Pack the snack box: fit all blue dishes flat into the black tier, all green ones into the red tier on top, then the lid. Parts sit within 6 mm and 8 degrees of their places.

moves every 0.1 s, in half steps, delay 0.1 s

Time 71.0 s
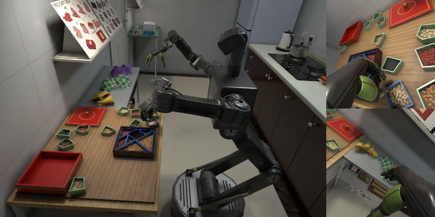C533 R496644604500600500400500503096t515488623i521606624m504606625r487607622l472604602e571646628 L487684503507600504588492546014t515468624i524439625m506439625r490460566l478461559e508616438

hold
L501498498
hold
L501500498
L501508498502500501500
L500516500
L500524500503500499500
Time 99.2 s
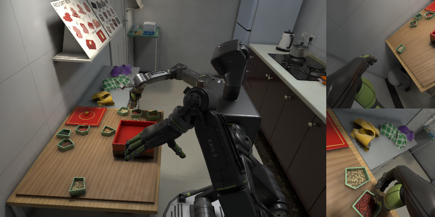C533 R465687539504600493459508591013t515533624i523561625m506561625r490540566l479539559e535639566 L501618362500600500600500496096t515530613i521377613m504376614r488376610l471381591e553618310

R502498501l500500501
R502498501
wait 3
R502496501
hold
hold
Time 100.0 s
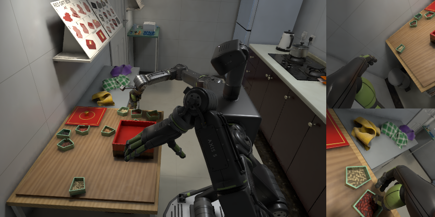C533 R465687539504600493459508591013t515533624i524561625m506561626r490540566l478539560e535639566 L502618362500600500600500496096t515530613i521377613m504376614r488376610l471381591e553618310

hold
R503508499
R504520500499502502500
R506526501
R504528500
R502524501
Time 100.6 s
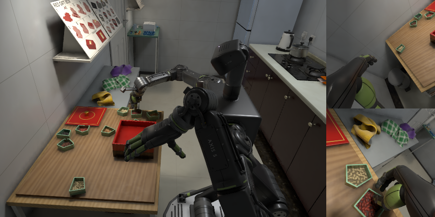C533 R466692539503600493460508591013t515533624i524561625m506561626r490540566l478539560e536641566 L502618362500600500600500496096t515530613i521377613m504376614r488376610l471381591e553618310

R502518501
R500508500
hold
hold
R502500501t500505500i500495500m500495500
R502502501
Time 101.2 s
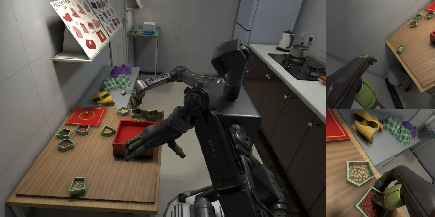C533 R466695539503600493460508591013t515533624i524561625m506561626r490540566l478539560e536642566 L502618362500600500600500496096t515530613i521377613m504376614r488376610l471381591e553618310

Rt500505500i500494500m500494500
R502502501t500506500i500494500m500494500
Rt500506500i500494500m500495500
Rt500507499m500499499
Rt500505498i499497499m500497498r500500499l500500499
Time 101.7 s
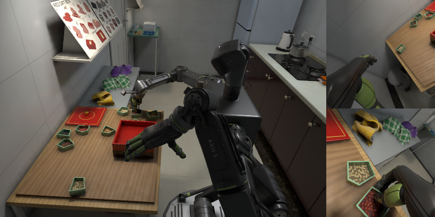C533 R466695539503600492460508591001t515537626i524553626m506553626r490540566l478539560e536642566 L502618362500600500600500496096t515530613i521377613m504376614r488376610l471381591e553618310

R502500501t501511496i498496498m500495497r500500497l500500498
R502478501t502516493i498493496m500492496l501500497e499486502
R501452498500498500500r500500497
R504430493500492500500t502516494i498492497m499492496r500500497l501501497
R508420486500482500500r500500497
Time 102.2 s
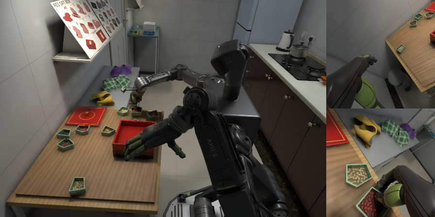C533 R466686539503600493457508590000t515539624i524553625m507553625r490540563l479539557e536638567 L501618362500600500600500496096t515530613i521377613m504376614r488376610l471381591e553619310

R511420472500464500500r500500497l501500498
R516426456500446500500m499493497r500500497l500500498
R519446446500434500500
R521468443500430500500r500501497l500500498
R521484443500428500500
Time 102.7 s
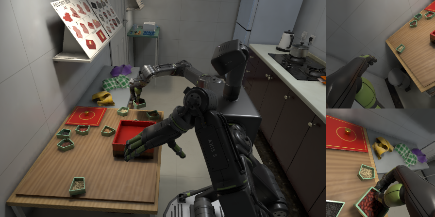C533 R470670527506600496419507558000t515539624i523552626m506552625r490540559l479540553e540633569 L502618362500600500600500496096t515530613i521377613m504376614r488376610l471381591e553618310

R521492443500428500500t501516494l500501498e525490512
R522496441498428499500
R524498442498428499500r500501499
R522500441498428499500
R521500443498428499500
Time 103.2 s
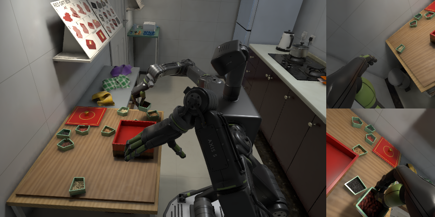C533 R477669511508600501401508493000t515539624i523552625m506552625r490542557l478541552e545633571 L502618362500600500600500496096t515530613i521377613m504376614r488376610l471381591e552619310

R521500443500428500500r499501499l500501499
R521498443500428500500
R521498443498428499500
R521500443498428499500
R523500444500428500500e463502481
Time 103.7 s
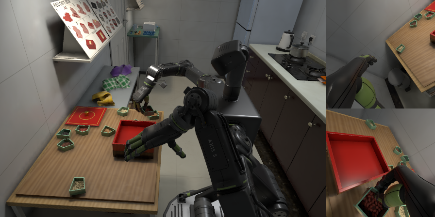C533 R483669495506600505429508430000t515539624i523552625m506552625r490542556l478542551e540634569 L502618362500600500600500496096t515530613i521377613m504376614r488376610l471381591e552619310

R522498441500428500500e456504480
R522500441500428500500e450506474
R523500444501428498500
R523500444501428498500
R522504446498432499500
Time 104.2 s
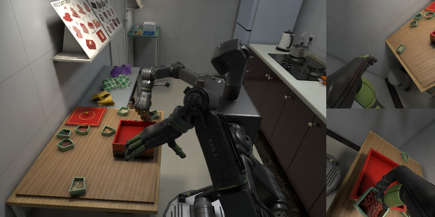C533 R489670479501600508489509401000t515539624i523552625m506552625r490542556l478542551e526636561 L502618362500600500600500496096t515530613i521377613m504376614r488376610l471381591e553618310

R519504455498444499500
R514504467500458500500
R509504484500478500500
R504500498500492500500
hold
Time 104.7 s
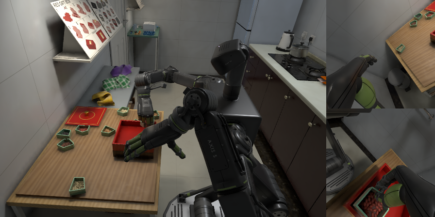C533 R491671471499600508522508403000t515539624i523552625m506552625r490542556l478542551e518639554 L501618362500600500600500496096t515530613i521377613m504376614r488376610l471381591e553618310

hold
R502498501
hold
R503504499502500501500
R502514497503498502500
R503522495503498502500
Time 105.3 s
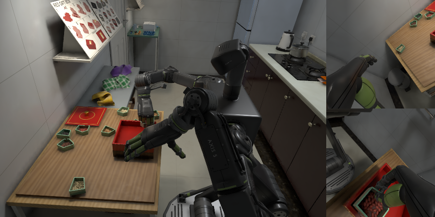C533 R491672471498600509523509403000t515539624i523552625m506552625r490542556l478542551e517639554 L502618362500600500600500496096t515530613i521377613m504376614r488376610l471381591e553618310

R502526497
R502528501502500501500
R501528503e502504501
R502524504
R506516506
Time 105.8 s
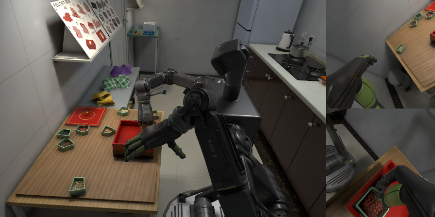C533 R491680471498599510523511403000t515539624i523552625m506552625r490542556l478542551e518641554 L501618362500600500600500496096t515530613i521377613m504376614r488376610l471381591e553619310

R508512507
R506510506
hold
R502500501
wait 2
Rt501508498i500497499m500497499
Rt501500500i500499500m500499500
R502498501t500498500i500502500m500502500
R502494501t500496500i500504500m500504500
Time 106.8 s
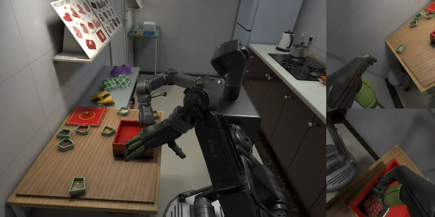C533 R492682471498599510523511403000t515537625i524553626m506552626r490542556l478542551e519642555 L502618362500600500600500496096t515530613i521377613m504376614r488376610l471381591e553619310

R502476504t500494499i501509499m500509499r500499502l500499501
R502456508498502499500i500508500m500508500r501497503l501497503
R507450532494522499500t500498500i500505500m500505500r500498506l500499504
R511460562491544500500r500499504l501499503
R516474590486560501500r500500503l501500506
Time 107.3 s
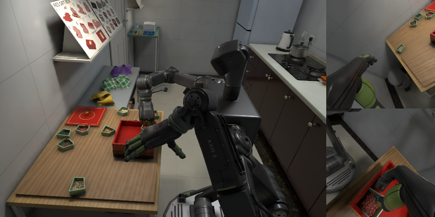C533 R493674476499600508512508401015t515532624i524561625m506561625r490540560l478540554e527638561 L501618361500600500600500496096t515530613i521377613m504376614r488376610l471381591e553619310

R519488603483568502500r500500502
R520494606485572503500r500500502
R520498606485572505500r500500502
R521500604486572508500r500500502
R522502602488572509500r500500502
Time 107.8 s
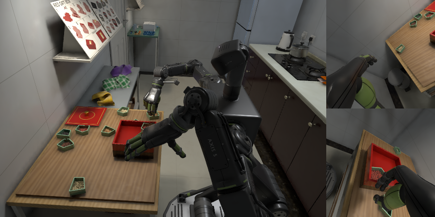C533 R498672503496600494448493415014t515532624i524561625m506561625r490540564l479540559e572630576 L502618362500600500600500496096t515530613i521377613m504376614r488376610l471381591e553619310

R521512604490572510500e654448480
R519524600490570513500e627456467
R515544582493560512500r500500501e587466469
R512560560498544508500e548478481
R506558533500524504500
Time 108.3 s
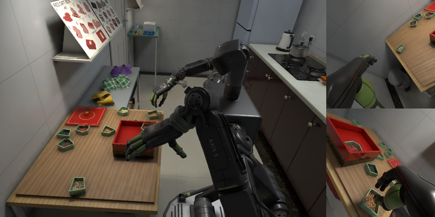C533 R502679528481598491410479462014t515532624i524561625m506561625r490540566l479540559e601619570 L502617362500600500600500496096t515530613i521377613m504376614r488376610l471381591e553619310

R501546514
R498524503502502501500
hold
R498500499
hold
